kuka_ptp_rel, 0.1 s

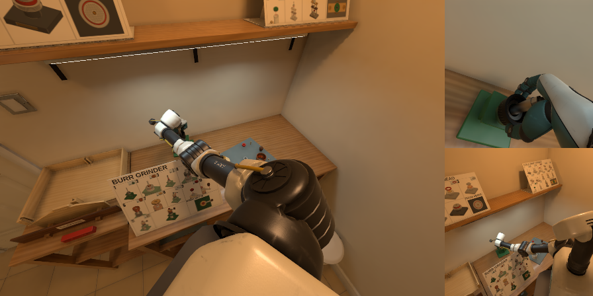R joints 50 14 31 -18 -55 49, 637 -460 144, 0 0 -100, 63 -77 0, 56, tips 15 13 124, 24 83 125, 7 85 125, -10 40 63, -21 39 57. Torso joints 442. Base. Head -55 49. Camera 40 -68 772, 38 -54 -75, -82 -58 0

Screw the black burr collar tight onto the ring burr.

PTP_REL {A1 -1.48, A2 0.88, A3 3.05, A4 4.39, A5 0.68, A6 -7.12}
GRIP(58.4)
SET_thumb({thumb_x 0.0, thumb_y -0.9, thumb_z 0.1})
